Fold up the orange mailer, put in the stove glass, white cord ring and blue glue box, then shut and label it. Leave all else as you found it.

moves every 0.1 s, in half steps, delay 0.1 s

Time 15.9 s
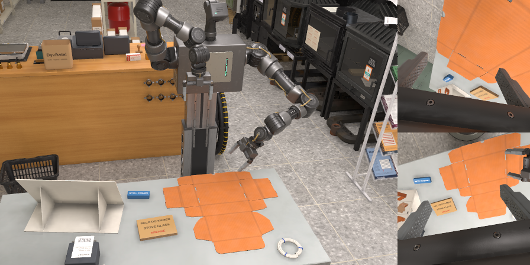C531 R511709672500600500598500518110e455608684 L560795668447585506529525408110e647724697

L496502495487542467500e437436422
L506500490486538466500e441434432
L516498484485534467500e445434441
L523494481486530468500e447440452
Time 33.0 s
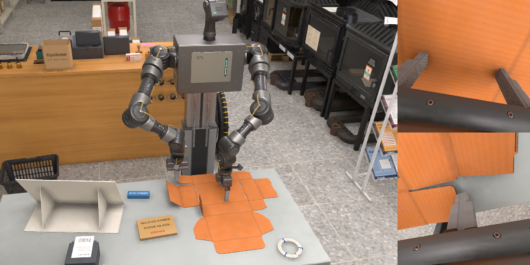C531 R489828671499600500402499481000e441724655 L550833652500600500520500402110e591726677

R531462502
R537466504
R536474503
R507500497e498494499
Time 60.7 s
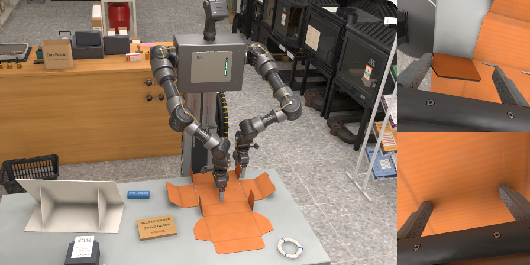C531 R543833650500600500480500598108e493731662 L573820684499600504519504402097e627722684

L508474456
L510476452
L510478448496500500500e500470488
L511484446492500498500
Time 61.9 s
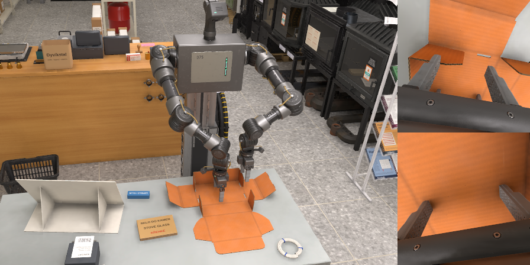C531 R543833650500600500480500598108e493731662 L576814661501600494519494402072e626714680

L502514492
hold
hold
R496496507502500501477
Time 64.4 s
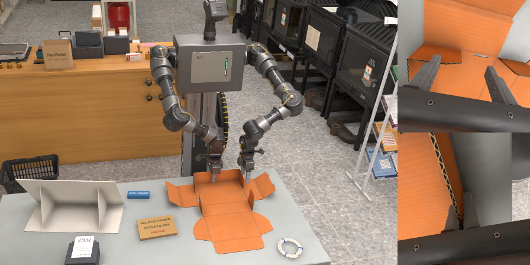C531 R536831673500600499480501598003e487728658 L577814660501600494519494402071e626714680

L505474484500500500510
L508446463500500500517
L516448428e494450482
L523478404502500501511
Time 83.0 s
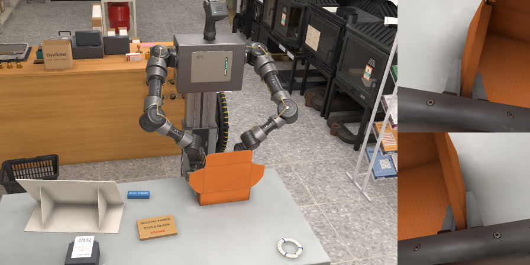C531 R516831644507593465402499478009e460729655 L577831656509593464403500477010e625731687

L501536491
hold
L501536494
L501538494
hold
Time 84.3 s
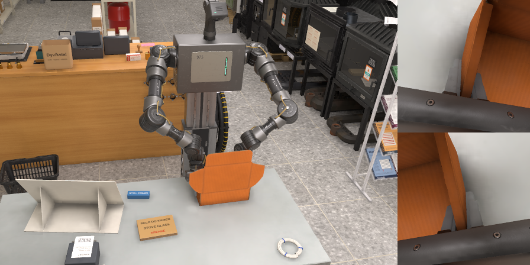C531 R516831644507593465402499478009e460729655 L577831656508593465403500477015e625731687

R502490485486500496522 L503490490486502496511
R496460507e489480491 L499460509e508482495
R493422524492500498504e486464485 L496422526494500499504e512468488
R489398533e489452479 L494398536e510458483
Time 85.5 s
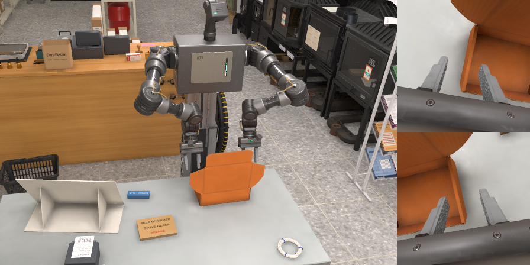C531 R508791648509593463403500478050e457698645 L582791665508593463402499478050e628697677

hold
hold
hold
hold
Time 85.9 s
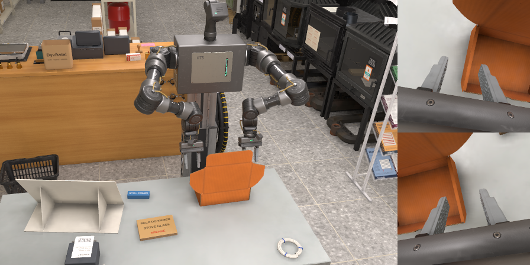C531 R508792648509593464403500478050e457698645 L582791664508593463402500478050e628697677

L501500503
R503500502 L501500505
hold
hold
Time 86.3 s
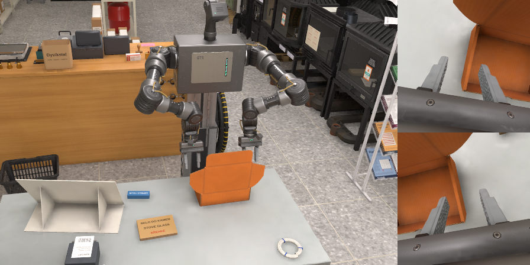C531 R509791648508593464403500478050e457698645 L582791665508593463402500478050e628697677

hold
R488496488508520498491 L473476510505468508491e446458474
R478490478515542498482 L447454517508434514482e393414452
R469486470519554495500 L428438519510412518500e367384457
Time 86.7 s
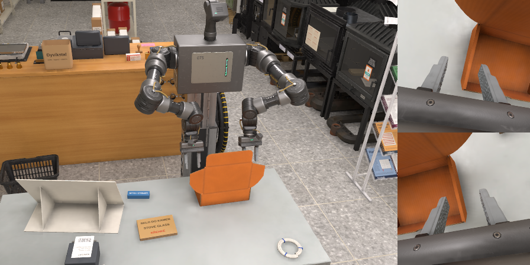C531 R508791647506594466401501486050e455696645 L579788666509594466407496464048e618689672

R463486468521558496478 L419434521512404519483e391398476
R466484468521558496500e477462500 L418430523514402520500e414408492
R473480467521560496490e479456499 L421430527513402522491e436420501
R477480468521560496500e476468502 L422432528513400522500e455436505
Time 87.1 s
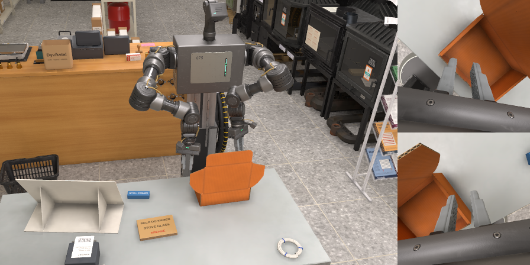C531 R500788640498598480404503527016e450690645 L563775670514597482449491414017e600670669

R476482469522560495495e470486503 L421434527513402522493e475456506
R472484469519556495500 L414432523513402522500
R471486471519552495494 L410430521513400522495
R478488475516546496500 L420436520512410519500
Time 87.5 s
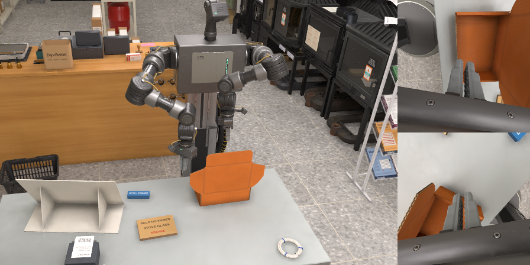C531 R496784634496600495423500564000e445688645 L547761676506600497517496401000e596663671

R483488478515542498500e492482502 L436446517511424516500
R491492488510528499500e501474498 L461466511507452511500
R497494493e499484497 L485486505503478507500
hold
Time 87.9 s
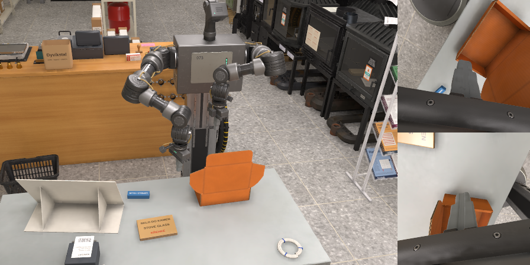C531 R492782630498600505441494581000e443685646 L535752679496600504559505419000e595661671

hold
R500500500
L497500501
hold
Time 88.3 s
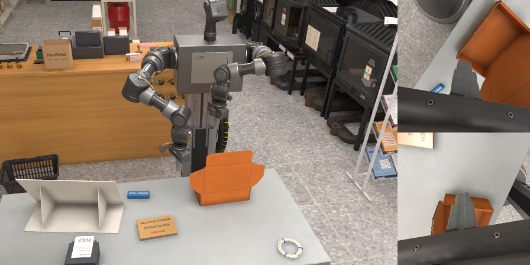C531 R492782630498600505441494581000e443685646 L535752679495600504559506420000e596661671

B504500496
B514500487
B527499474
B540499462
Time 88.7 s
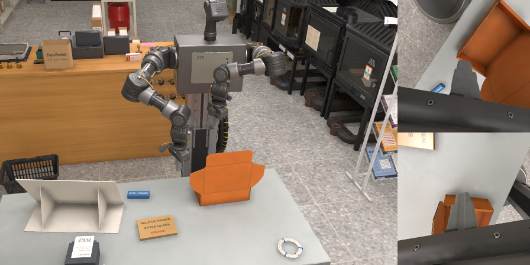C531 R490781629498600505443495582000e440685643 L534751676495600503557505418000e593661663

R495508490 B550498453
B557497446
B561497441
L496500502 B562497442
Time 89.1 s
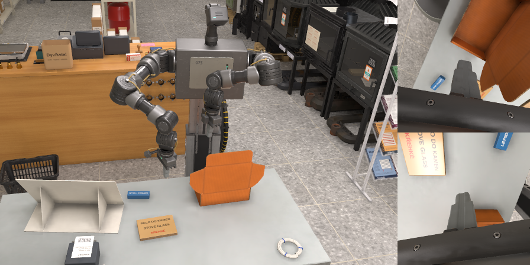C531 R473782612499600506455494589000e425685635 L523752653496600505545506411000e579661632

B561497442
B554497447
B548498454
B537498466
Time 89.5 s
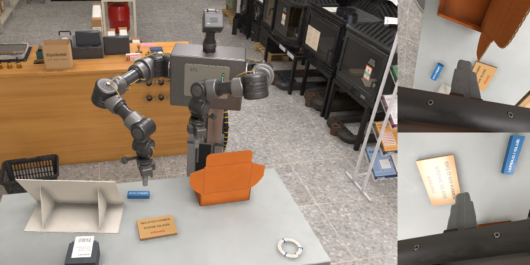C531 R451782599500600506470494595000e408685629 L507752631497600505530506405000e560661602

B525499477
L505496508 B512499489
R508494507 L507496509
hold
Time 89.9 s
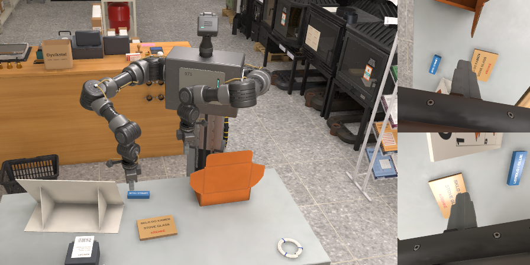C531 R442783594500600506475494597000e403685627 L500752622497600506525506403000e554661594

hold
hold
hold
hold
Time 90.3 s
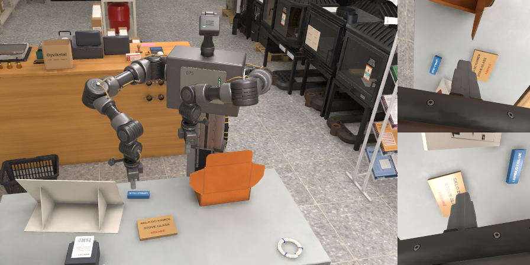C531 R443782595500600506475495597000e404685627 L501752624497600505525506403000e554661594

hold
hold
hold
hold
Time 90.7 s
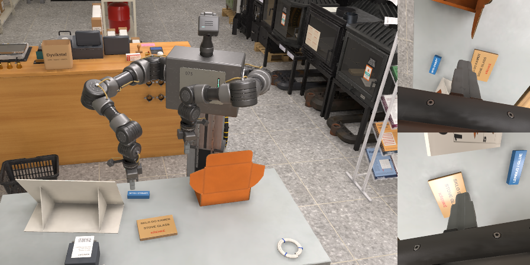C531 R443782595500600506475495597000e404685627 L501752624497600505525506403000e554661594

R498468473 L495552474 B500500500
R495442446 L492602448
R494468421 L494630436
R495526420 L495628431e497590489
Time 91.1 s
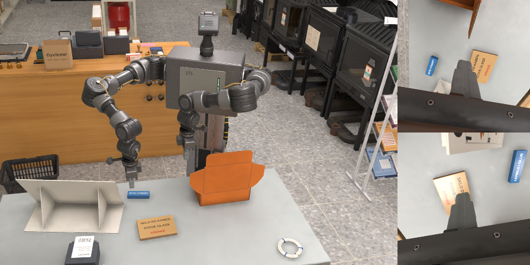C531 R442775588500600505475495597000e408680625 L500765617497600506525506403000e554674592

R497578447502498501500 L494624424499498502500e495582497
R497608477 L491618418
R497626501 L491622427
R496624502 L491624441
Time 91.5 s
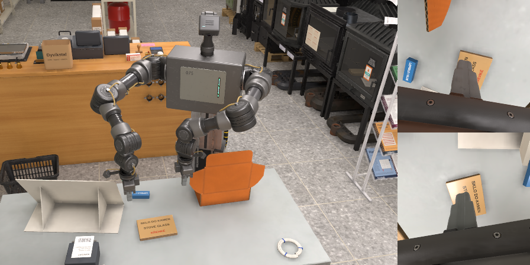C531 R442791578500600507474493596000e417694620 L498790602497600506526507404000e552691592

R499608502 L494614459
R502586501 L497596470
R502550501 L499558483
hold
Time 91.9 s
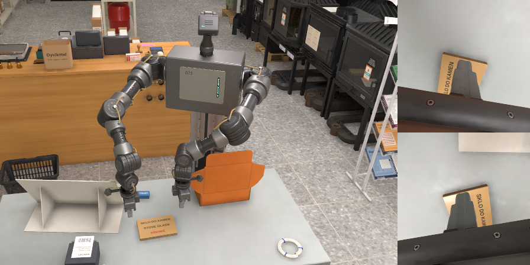C531 R442811578500600507474494596000e422707620 L497811594497600506526507404000e548706595

R499502502
hold
hold
hold
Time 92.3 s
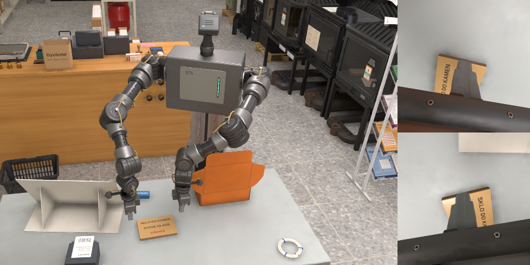C531 R441812579500600506474494596000e422707620 L497812594497600505526506404000e548706595

R501498498
R499498497 L501500498
hold
hold
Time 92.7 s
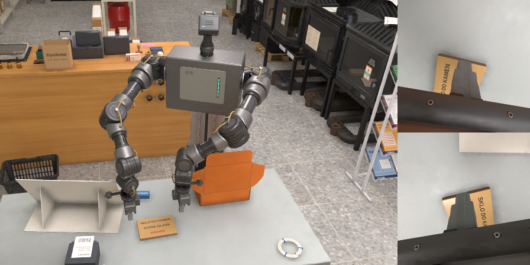C531 R441812578500600506474494596000e422707620 L497812593497600505526506404000e548706595

hold
R505530503 L496530500
R511560504498498499500 L489560498500498500500
R514576508 L488576500
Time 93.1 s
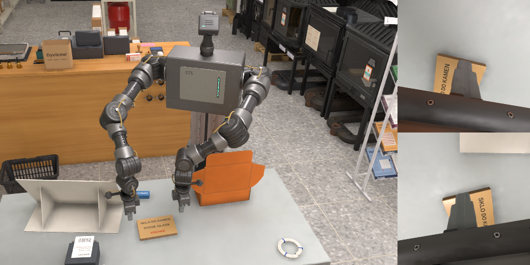C531 R442816578500600506474494596000e425711621 L497816593497600505526506404000e546711597

R511574504 L489572498498500499500
R507566504 L491564499498500499500e479562534
R508552502 L493550500e484556530
R511530502 L492532498e487536522
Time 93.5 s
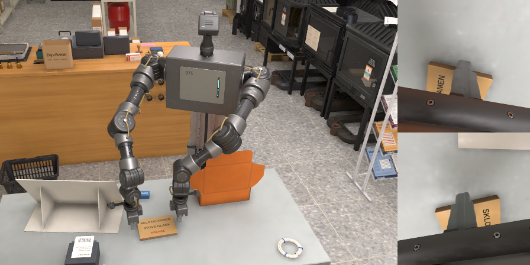C531 R444830579500600506473495596000e433722622 L494830593497600505527506404000e542723604

R514516504 L489516496e481518519
R516506505 L483506494e480510518
R516502505 L483502497e481508516
R511500504 L488500497
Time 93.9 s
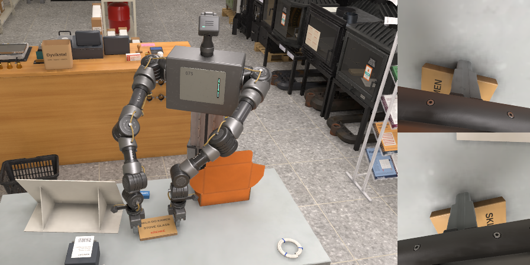C531 R446833580500600505474495596000e435724622 L492833592498600505527506404000e538726608

R511498504 L489496498
R512486503 L489484498
R512468503 L489468498
R512442503e465448488 L489442498
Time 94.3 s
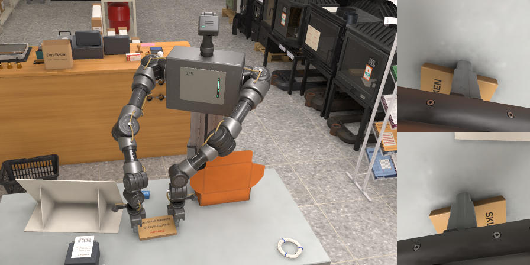C531 R446832580499600505474495596000e432721622 L492832592499600505527505404000e539724607

R512428503 L490426501
R512444503 L489442498
L491474499
hold
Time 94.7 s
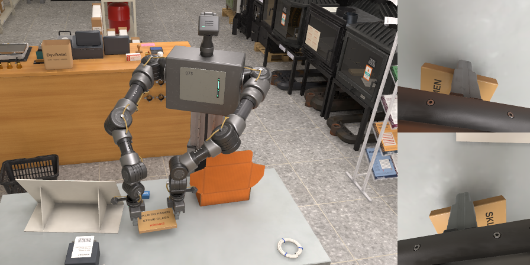C531 R446821580498600505474495596000e427713620 L492821592499600505527505404000e542717602

hold
hold
hold
R523450497500502496500 L500448488498504503500
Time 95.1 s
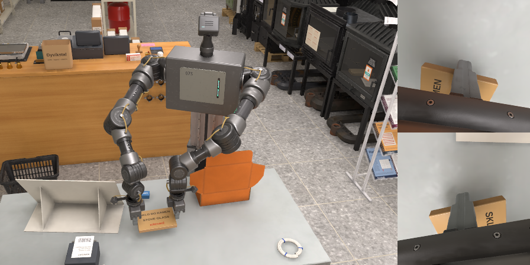C531 R446821580499600505474495596000e427713620 L492821592499600505527505404000e542717602

R530402493500506496500 L509400477498506503500
R529372494499510497500 L509370473500510504500
R524376510502512497500 L507374485501514503500
R515374525502518497500e453414509 L497372493501520503500
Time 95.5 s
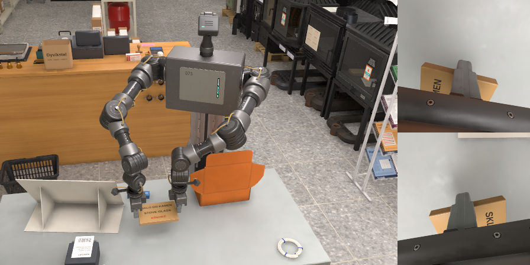C531 R449803579498600505479495598000e420699619 L495803588499600505522505402000e549703594

R506376544500524496500 L486374503500524504500
R499382560500528496500e431414529 L477380514500530504500e498398492
R495396579501532494500e428420538 L471392529501534503500e488406500
R488420609501538494500e422426551 L461416549501540503500e476426509
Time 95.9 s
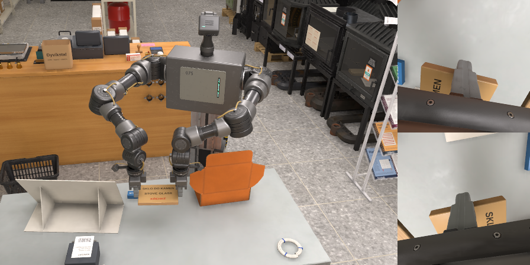C531 R447779588499600504497496600000e407682625 L495779589500600505504505400000e550684592

R483442632500544496500e415446563 L452440564501544505500e465450516
R484456631502542497500e423466561 L450456568501544505500
R489466608503534495500e440482553 L453466558502536504500
R499480560501520494500 L468478537501522503500
